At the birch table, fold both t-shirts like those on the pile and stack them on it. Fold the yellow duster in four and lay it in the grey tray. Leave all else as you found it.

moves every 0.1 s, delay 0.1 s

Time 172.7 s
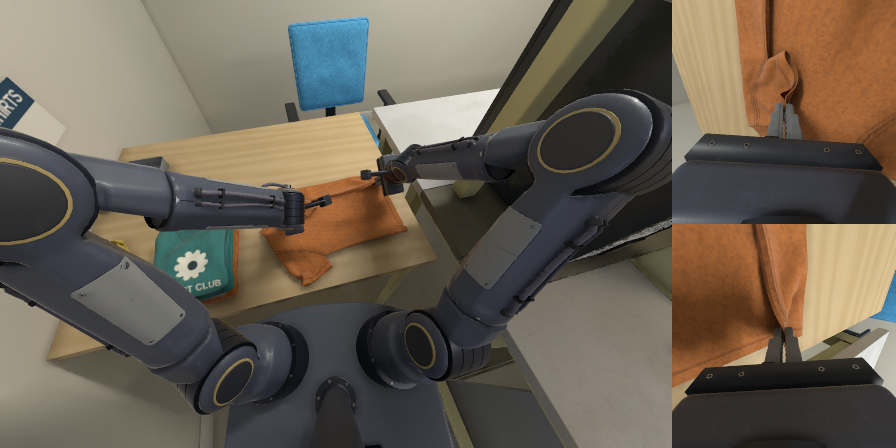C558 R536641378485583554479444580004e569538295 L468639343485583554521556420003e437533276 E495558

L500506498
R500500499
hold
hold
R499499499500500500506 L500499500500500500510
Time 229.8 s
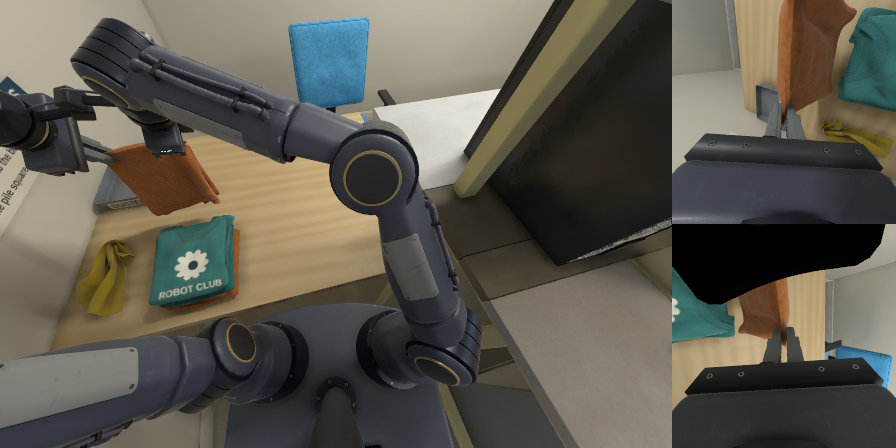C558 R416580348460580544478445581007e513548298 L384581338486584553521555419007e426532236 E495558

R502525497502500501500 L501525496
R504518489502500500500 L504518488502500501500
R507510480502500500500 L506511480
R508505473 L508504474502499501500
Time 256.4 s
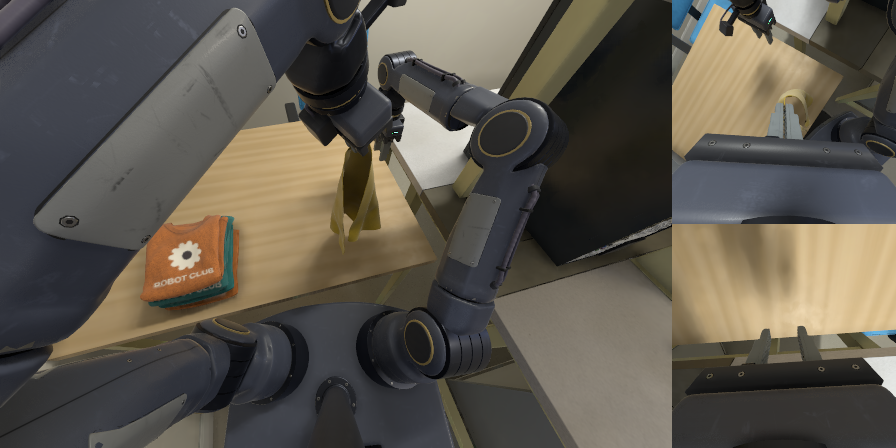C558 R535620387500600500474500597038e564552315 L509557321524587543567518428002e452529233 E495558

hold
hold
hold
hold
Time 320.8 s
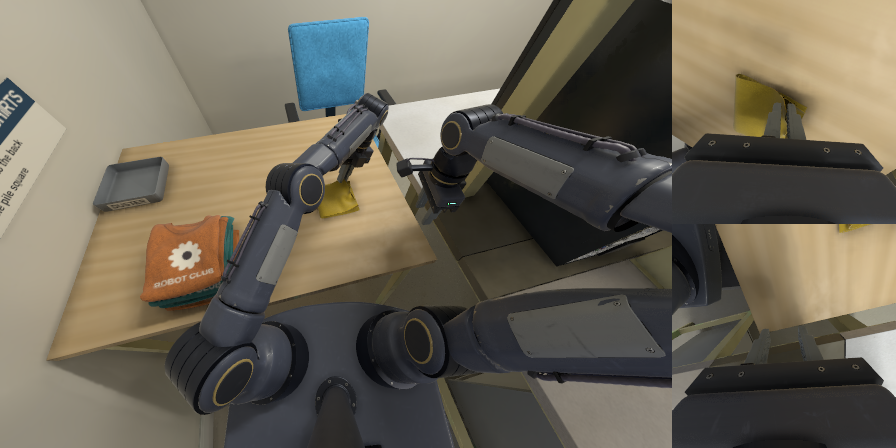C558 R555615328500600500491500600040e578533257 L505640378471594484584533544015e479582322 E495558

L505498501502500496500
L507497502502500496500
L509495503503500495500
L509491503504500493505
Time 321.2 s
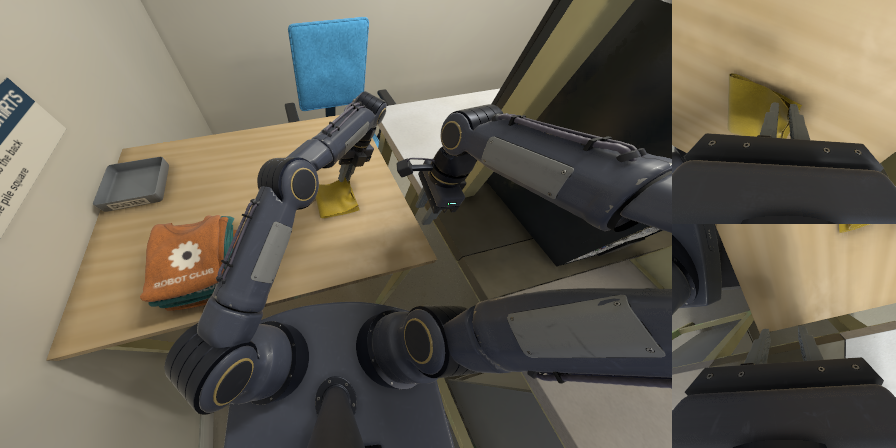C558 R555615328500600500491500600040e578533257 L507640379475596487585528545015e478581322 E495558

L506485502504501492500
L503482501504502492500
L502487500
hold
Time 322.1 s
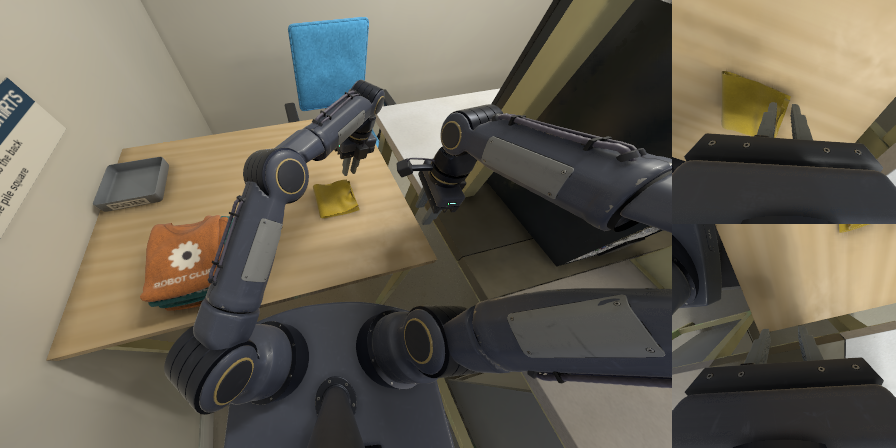C558 R555615328500600500491500600040e578533257 L511633381487599494588515545020e474575320 E495558

L491492492502503496508
L485488488503504494500
L482488485503505493513
L480490483503506492500
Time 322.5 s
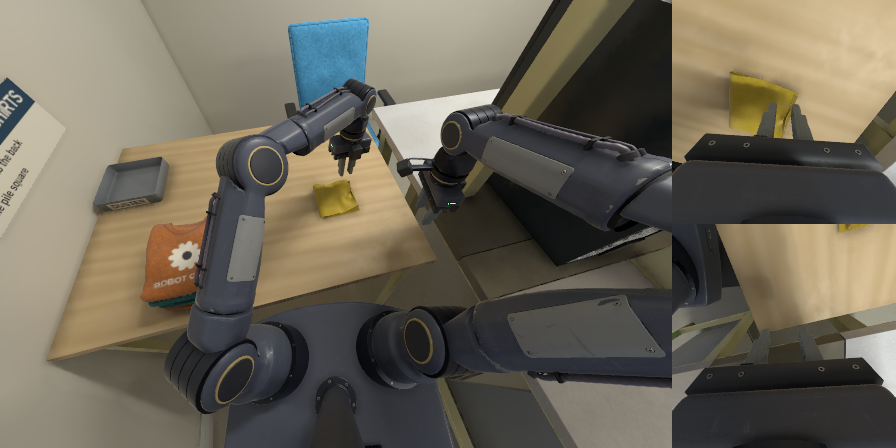C558 R555615328500600500491500600040e578533257 L506630377493600498591507540033e462563316 E495558

L480493482503507491500
L479496481503506492503
L478499481503505492505
L478503481502505492500
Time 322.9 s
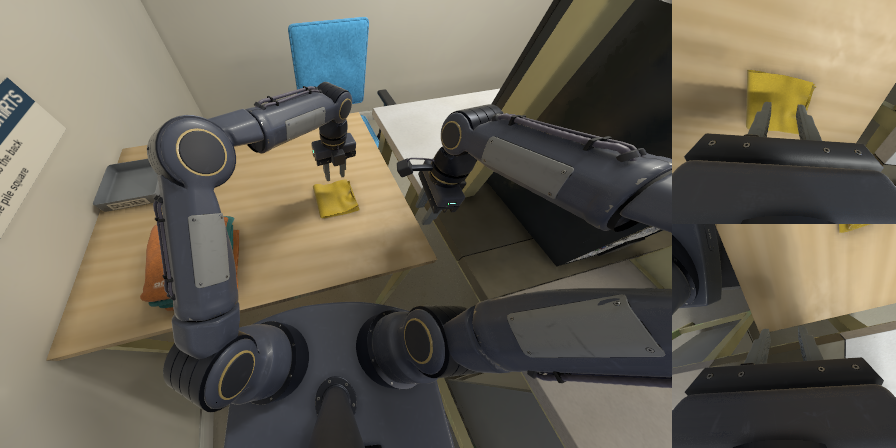C558 R555615328500600500491500600040e578533257 L499628370504600502594496533038e450555311 E495558

L479506482502505493500e466491486
L480509483501504494500
L481510483501504494500
L485509487501504495500
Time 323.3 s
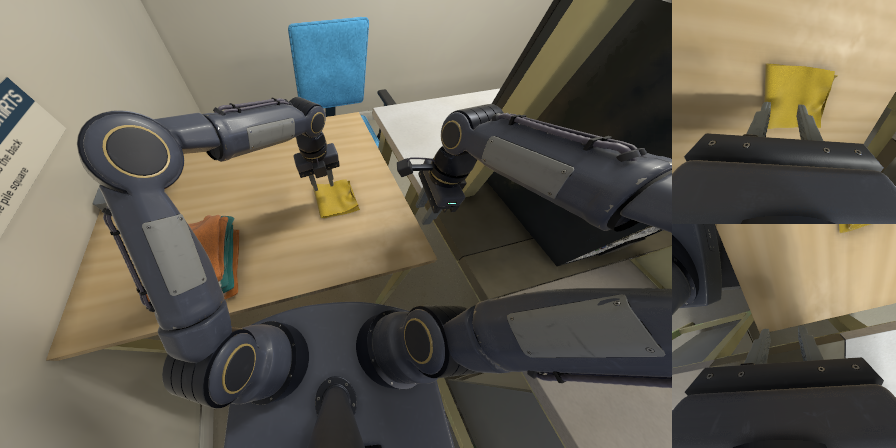C558 R555615328500600500491500600040e578533257 L490631363514599504595486527038e435550304 E495558

L490507490501503497503
L495504495
L498501497500500499500
hold
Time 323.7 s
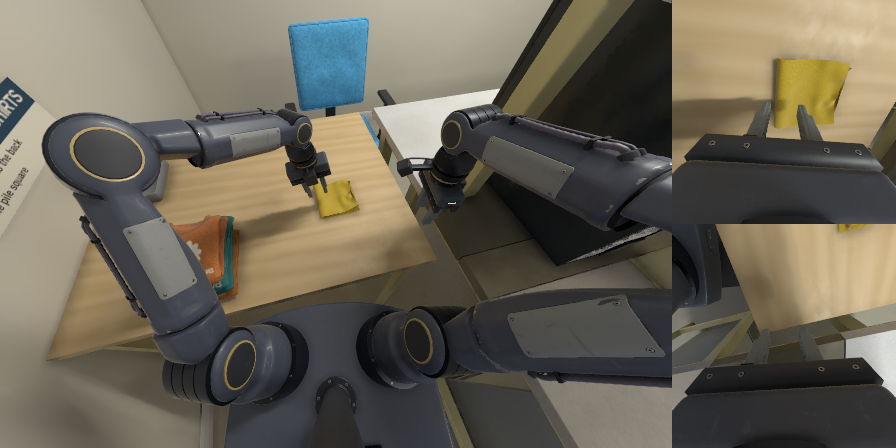C558 R555615328500600500491500600040e578533257 L487634360518598505596482523038e430549301 E495558

hold
hold
L500500500
hold
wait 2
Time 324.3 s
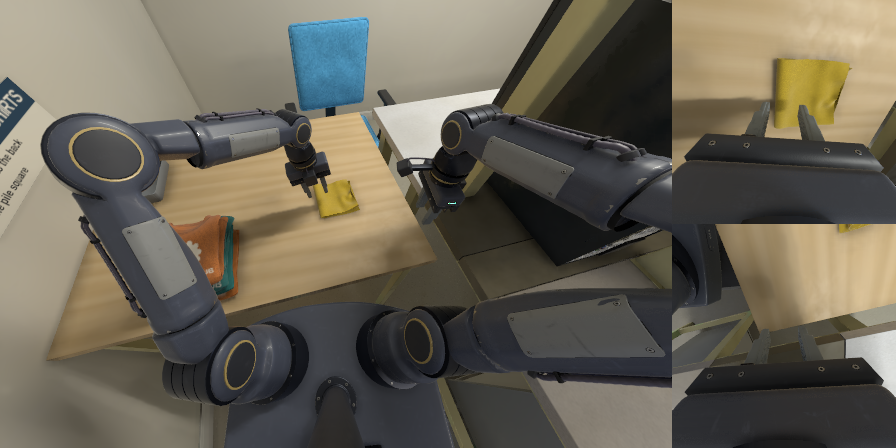C558 R555615328500600500491500600040e578533257 L487634360518598505595481523041e429549301 E495558

hold
hold
L500499500
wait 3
L501504499
L501508499
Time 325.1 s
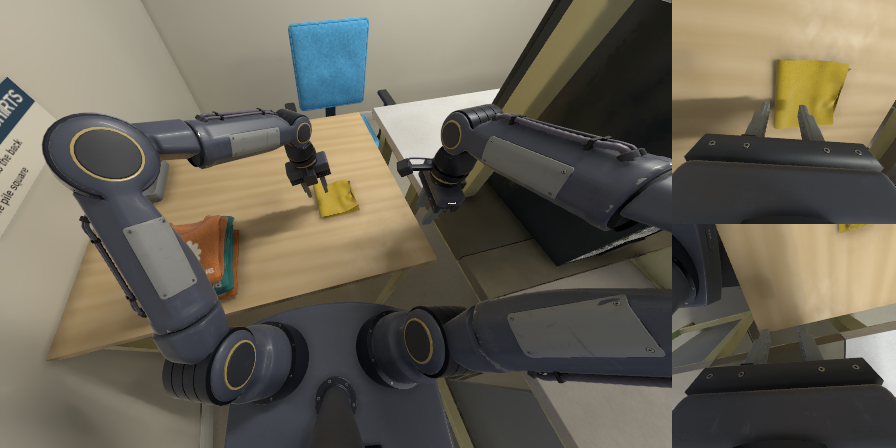C558 R555615328500600500491500600040e578533257 L487635361518598505595481523041e430549301 E495558

L502513499
L502516499
L501518499
L501516499
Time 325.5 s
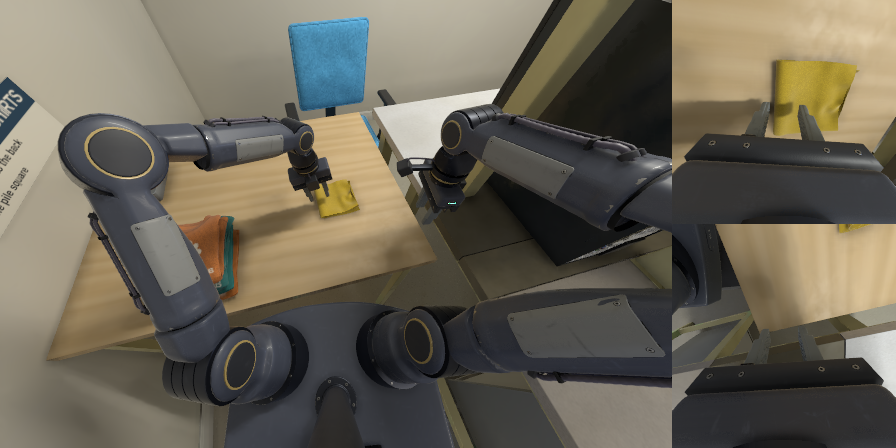C558 R555615328500600500491500600040e578533257 L488641361518598505595481523041e430551304 E495558

L500513499
L500509499
L499505500
hold
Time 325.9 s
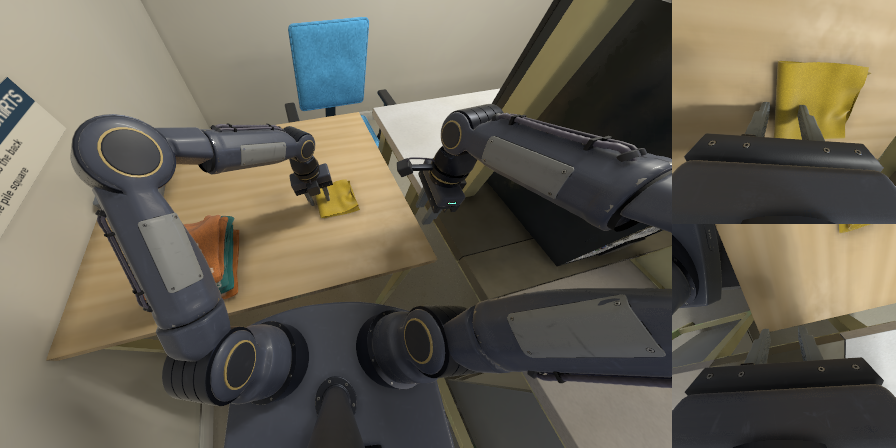C558 R555615328500600500491500600040e578533257 L488645361518598505595481523041e431552305 E495558

hold
L501503500500500500494
L502503500500500500489
L503503500
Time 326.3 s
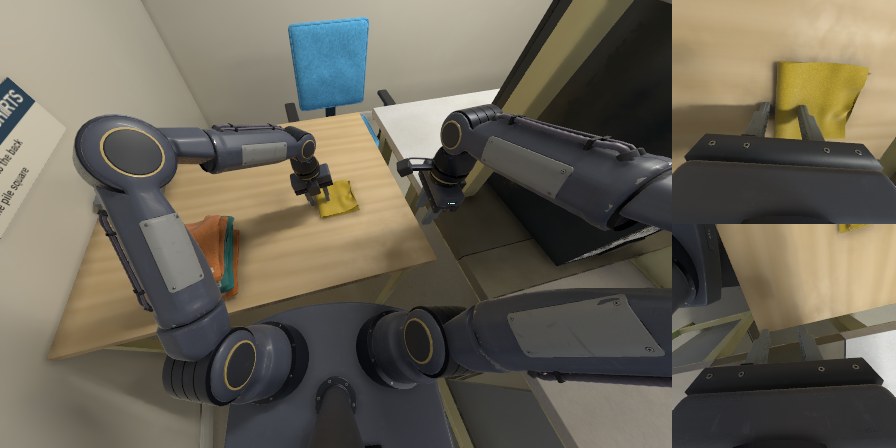C558 R555615328500600500491500600040e578533257 L488645361517598504596482523041e432552306 E495558

L504503501501500499484
L505503500
L505502500500500499494
L506502500
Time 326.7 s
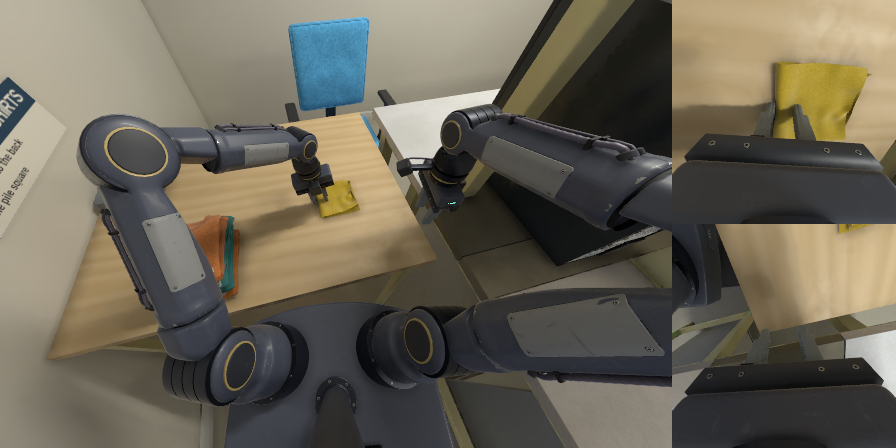C558 R555615328500600500491500600040e579533257 L489645361517598505596483523020e432552306 E495558

L506501501501500499494
L506501500
L504501500500500499492
L505501500500500499492
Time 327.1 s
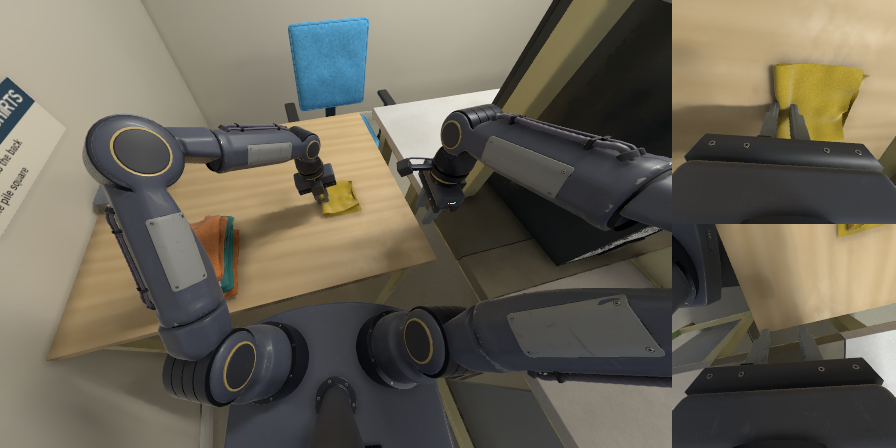C558 R555615328500600500491500600040e578533257 L490645361517598505596482523009e433552307 E495558

L505502500
L504502500
hold
hold
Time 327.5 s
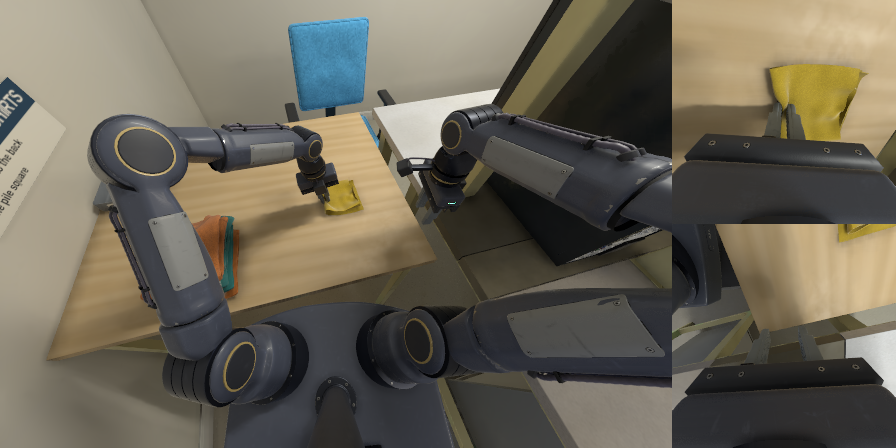C558 R555615328500600500491500600040e578533257 L492645362518598505595481523007e434553307 E495558

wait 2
L504492500500500499500
L507480502500499498500
L508466504501497497495
L504456505502495496500
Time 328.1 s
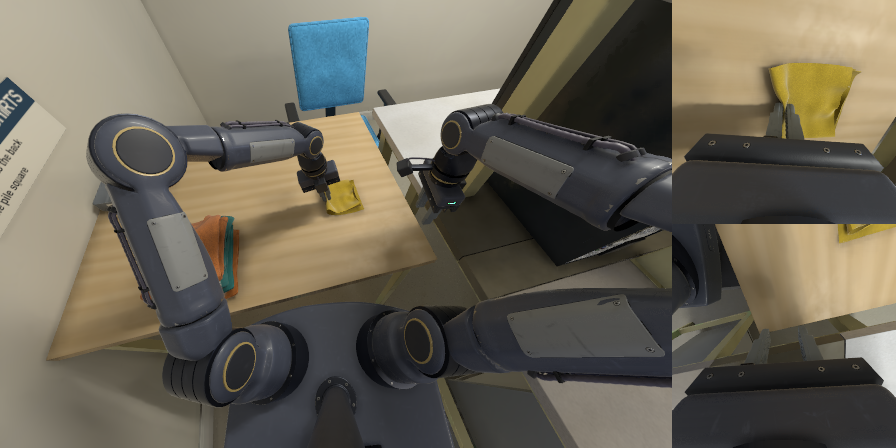C558 R555615328500600500491500600040e578533257 L494642362519598505595480524005e434552306 E495558

L501452507502493494500e491490486
L498452509502491494500
L493457511502488494500
L490463512502486494500
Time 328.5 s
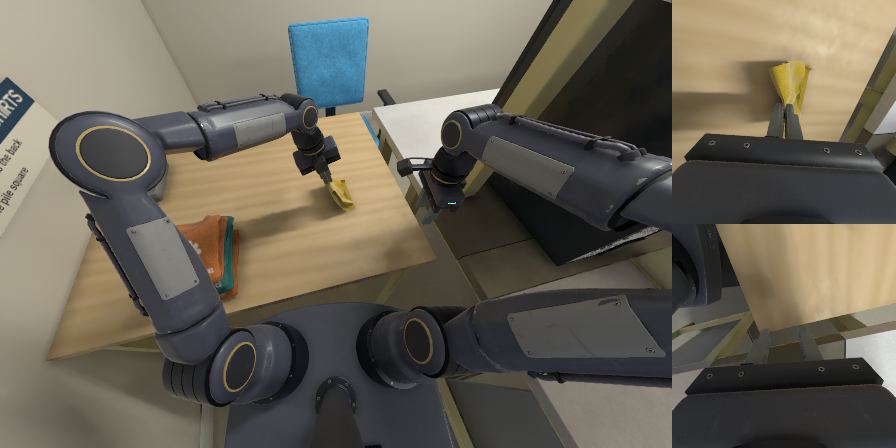C558 R555615328500600500491500600040e578533257 L494621366526596511590472534003e431547299 E495558

L480468513503484495500
L471473512503484496500
L463477510503484496500
L458481509502484496500
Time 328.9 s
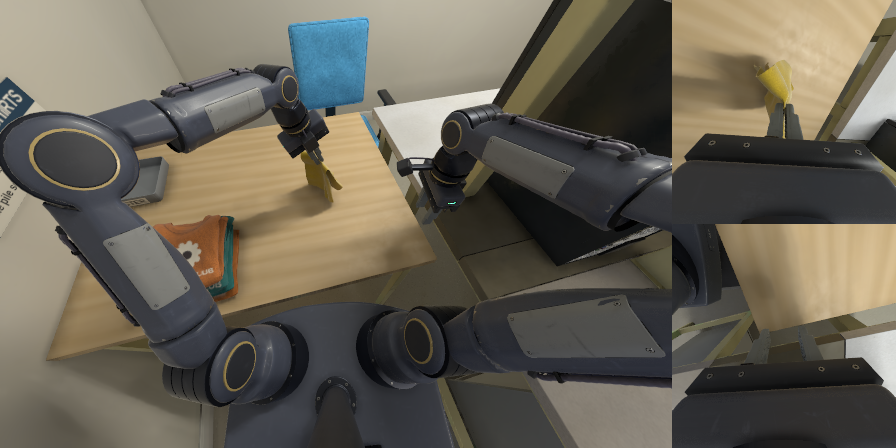C558 R555615328500600500491500600040e578533257 L487610371529594519580465549003e428544294 E495558

L455484509502484496500
L455488509503484496500
L453491509503484497500
L452492508504484497500
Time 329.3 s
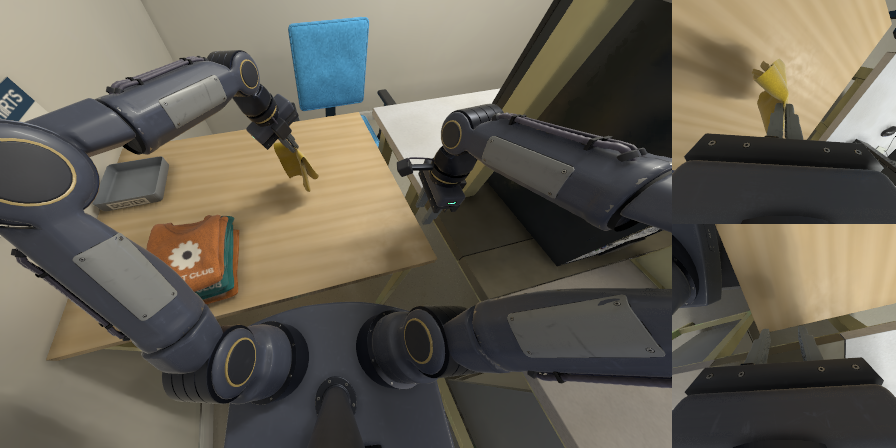C558 R555615328500600500491500600040e579533257 L469603375529591529565459564003e422541286 E495558

L451494507504484498500
L452495506504485498500
L451495506503485498500
L451496505503486498500e489500490
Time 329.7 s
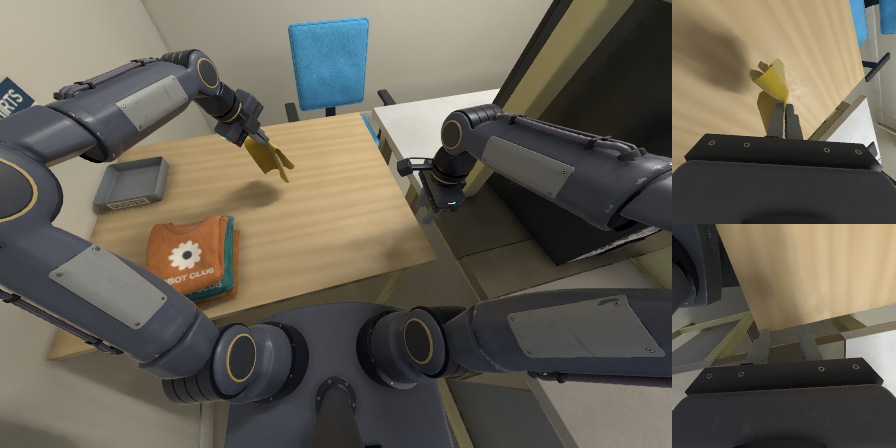C558 R555615328500600500491500600040e579533257 L449601378524588540547453575003e418539279 E495558

L450497505503486498500
L451497504503486499500
L450498504504485499500
L451499503504486498500
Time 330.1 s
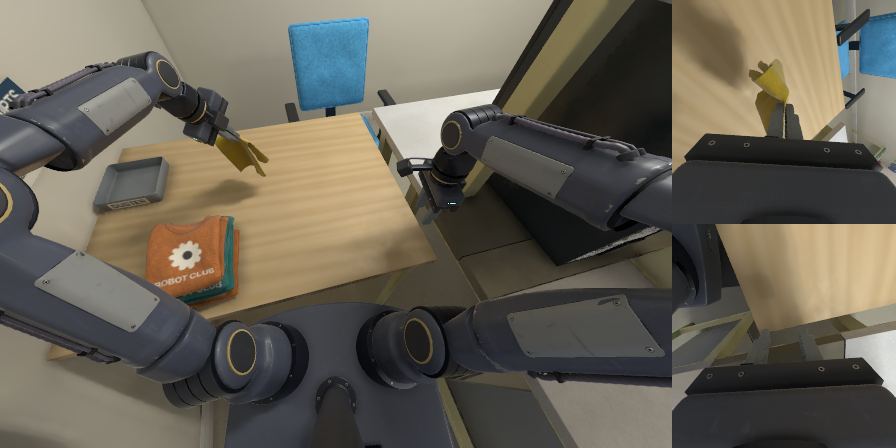C558 R555615328500600500491500600040e579533257 L429600380518586547530449581003e415539275 E495558

L451499503503487498500
L451499503503489500500
L451500503504490500500
L451500502504490500500
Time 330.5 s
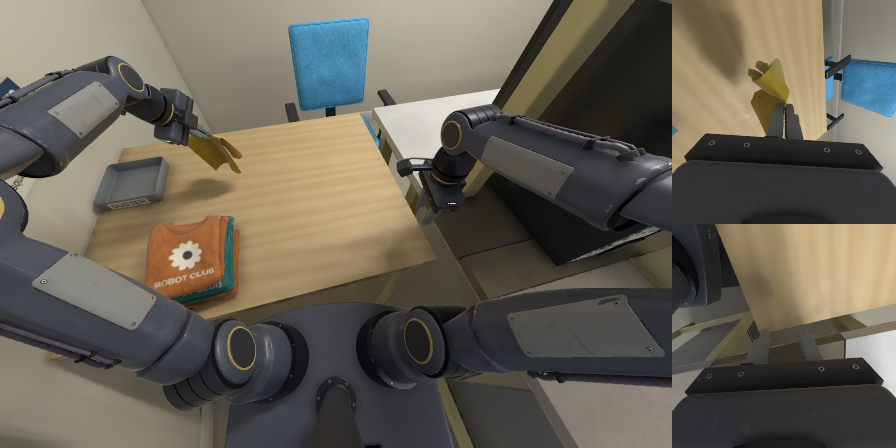C558 R555615328500600500491500600040e579533257 L408600382510584554514445582003e412540273 E495558

L451500501503490500500
L451499502503489500500
L450500502504489500500
L450500500504490500500
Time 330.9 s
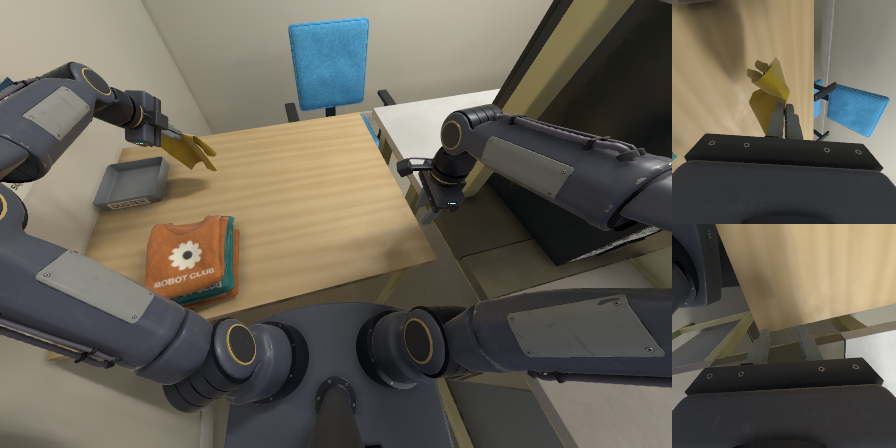C558 R555615328500600500491500600040e579533257 L385600383501580559500441580003e408543275 E495558

L451500499503490500500
L452499499503490500500
L452500498503491500500
L451502497503493500500e482516506
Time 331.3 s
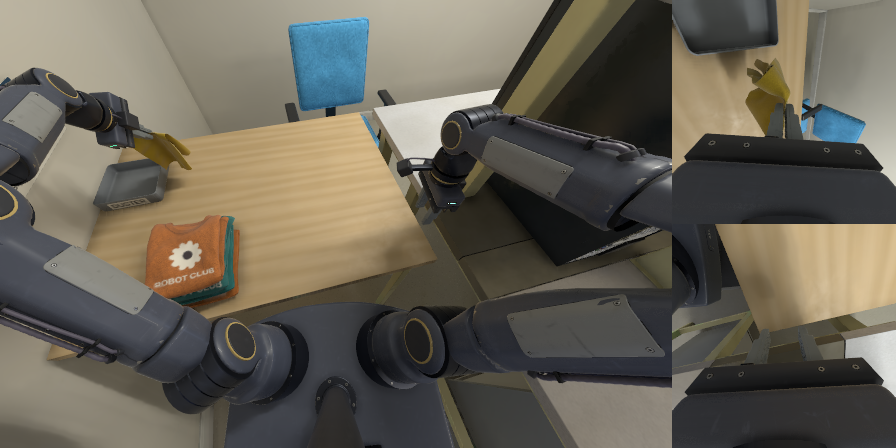C558 R555615328500600500491500600040e579533257 L367600383494578562491438578003e405546277 E495558

L451504497503494501500
L451505497503495501500
L452506496503495501500
L455507495502495500500
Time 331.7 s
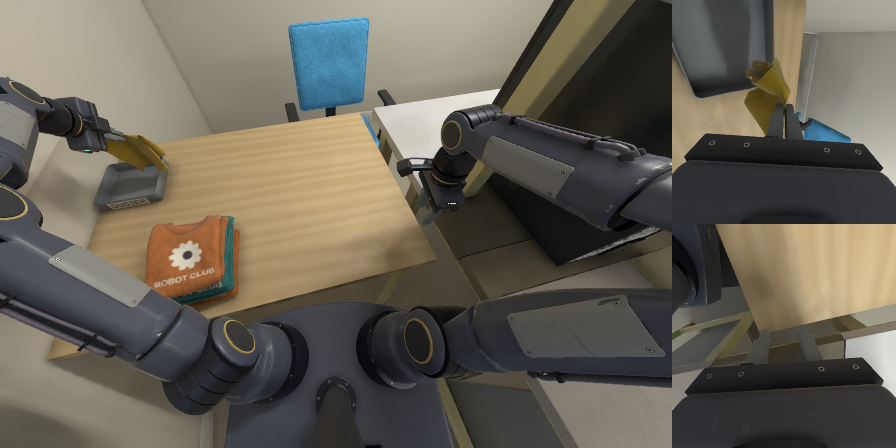C558 R555615328500600500491500600040e579533257 L347602382488576564485435574003e398553280 E495558

L465506496502496500500
L475504497501497501500
L487501498501498501500
hold
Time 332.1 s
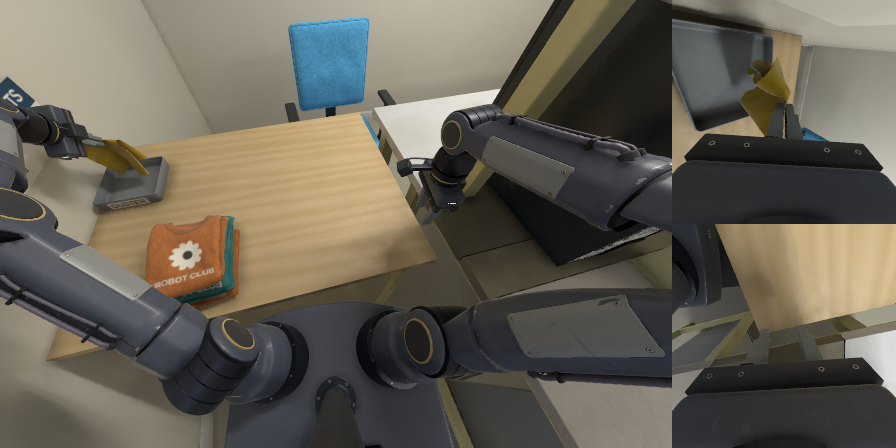C558 R555615328500600500491500600040e579533257 L331605381484574565481433572003e392561283 E495558

hold
hold
hold
hold
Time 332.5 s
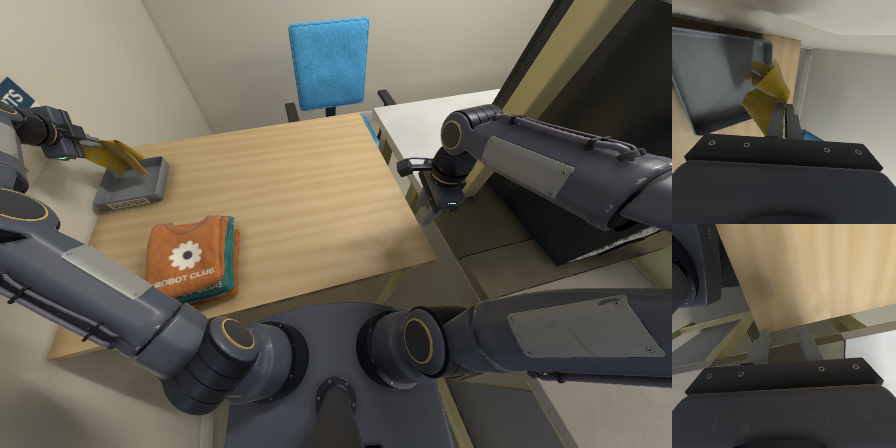C558 R555615328500600500491500600040e579533257 L330605381484574565480433571003e391561283 E495558

L502498499
hold
hold
L501498499
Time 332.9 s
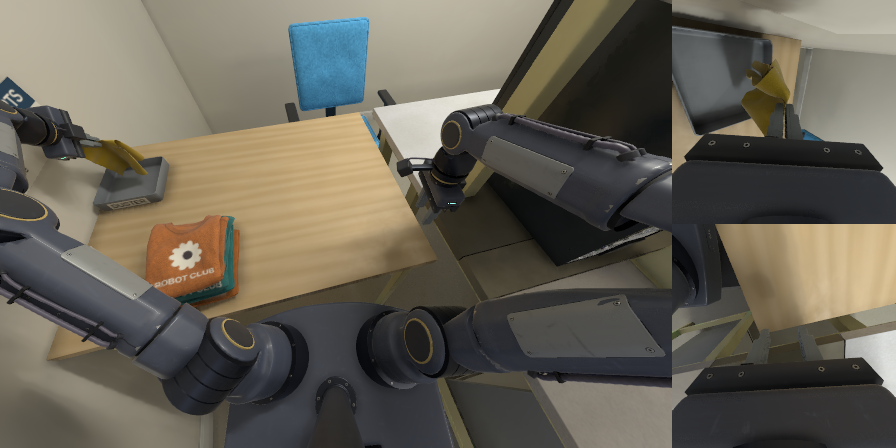C558 R555615328500600500491500600040e579533257 L331605381484574565480433571003e392561283 E495558

hold
hold
hold
hold
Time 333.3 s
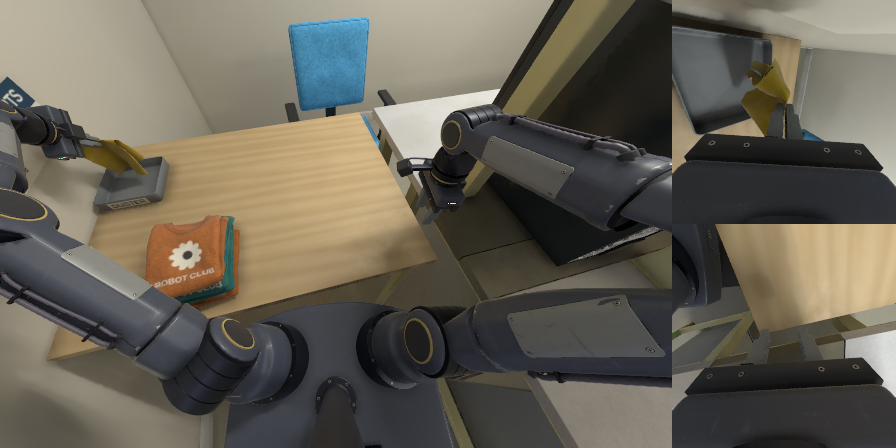C558 R555615328500600500491500600040e579533257 L331605381484574565480433571003e392561283 E495558

hold
hold
hold
hold
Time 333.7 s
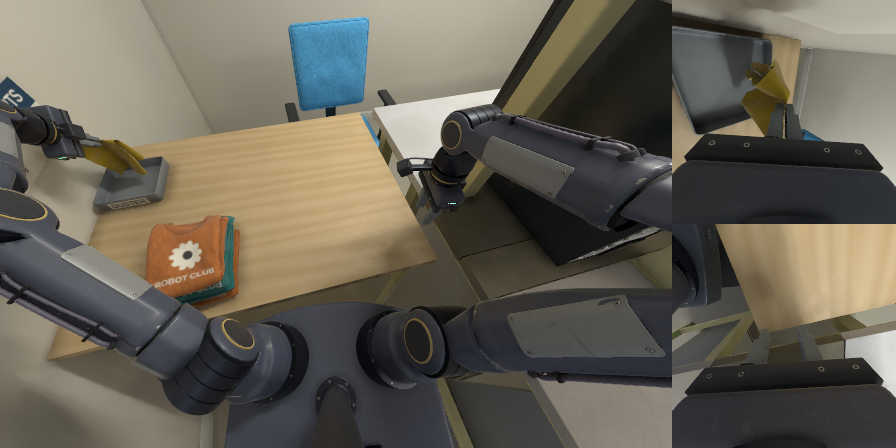C558 R555615328500600500491500600040e579533257 L331605381484574565480433571003e392561283 E495558

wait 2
L501499500
L500500504503500500500
L498501508506500501500
L497503512509500502500
L497506515511499503500
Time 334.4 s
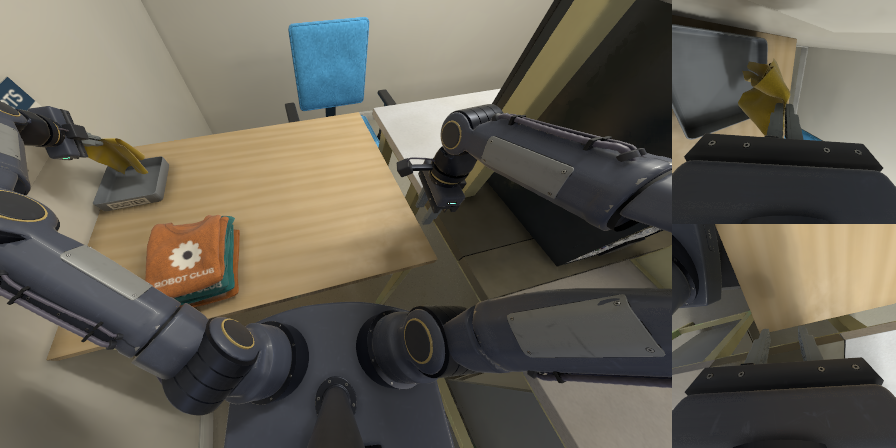C558 R555615328500600500491500600040e579533257 L330605384483569570482428566003e391562283 E495558

L497509515511499503500
L497512514510500503500
L497515511509500502500
L499516509508500502500
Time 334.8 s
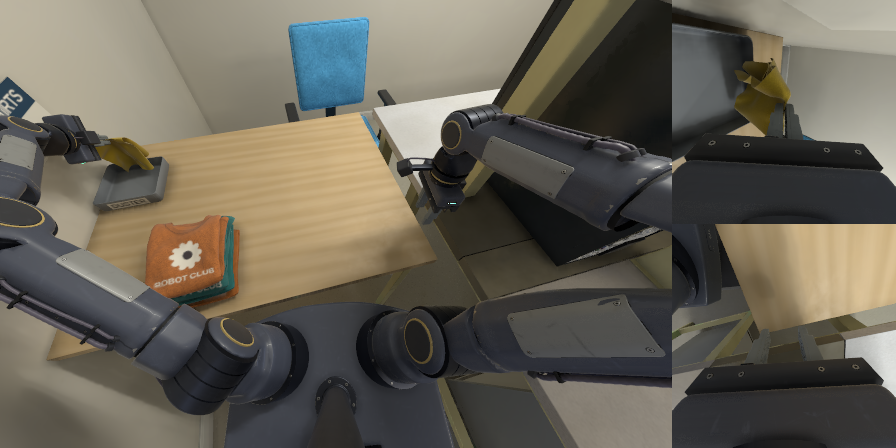C558 R555615328500600500491500600040e579533257 L328610390480559578484419557003e388564282 E495558

L499514506506500502500
L500509503504500501500
L501504501
L501501499
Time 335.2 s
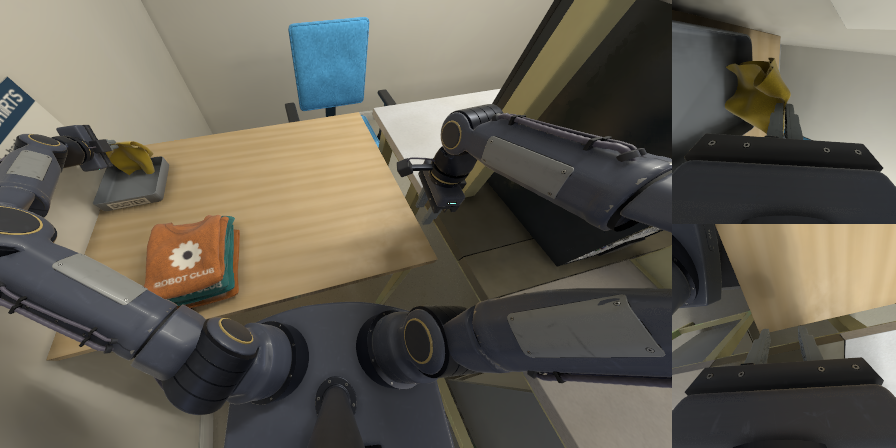C558 R555615328500600500491500600040e579533257 L328615392479553582485415551003e385568281 E495558

L501499499
hold
hold
hold
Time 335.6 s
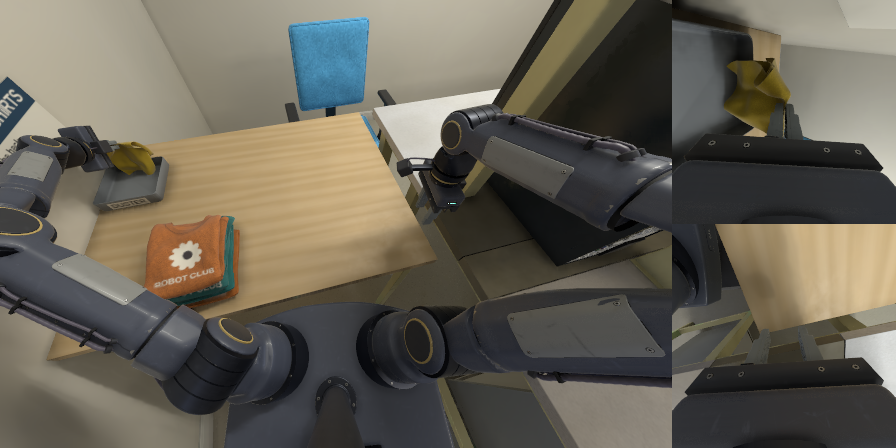C558 R555615328500600500491500600040e579533257 L328616392479553582485415551003e385568281 E495558

hold
hold
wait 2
L500493501500500501500
L499488504500500502500
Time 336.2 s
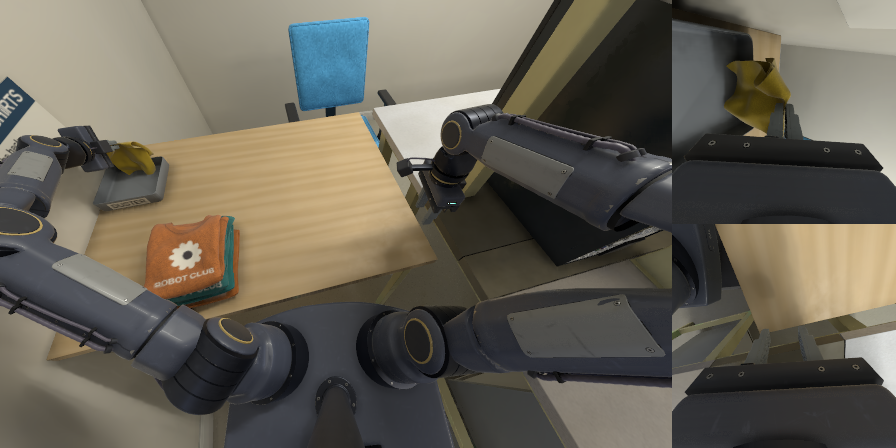C558 R555615328500600500491500600040e579533257 L328616392479553582485415551003e385568281 E495558

L498487508501500502500
L498493511502499501500
L497498512503499501500
L498502510
